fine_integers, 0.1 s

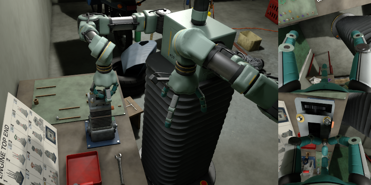R 454 -14 235, -1 0 -100, -73 68 0, 19, tips 0 -17 132, 15 9 132, -15 9 133. L 339 302 386, 0 0 -100, 0 -100 0, 142, tips 0 82 147, 71 -41 147, -71 -41 147. Base. Camera 790 778 971, -41 -66 -63, -86 51 3
45376,-1434,23469,12573,-28719,32,1898,0,-1723,13191,1541,902,13208,-1481,912,13255,33868,30241,38607,31387,34,-19,14210,0,8200,14657,7109,-4104,14653,-7109,-4103,14653,0,0,0

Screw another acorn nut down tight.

45333,-1469,23455,19856,-24293,-6,1996,0,-1773,13245,1539,871,13198,-1502,939,13283,33869,30229,38614,31387,33,-17,14210,0,8202,14656,7110,-4105,14653,-7109,-4104,14653,4,0,-2
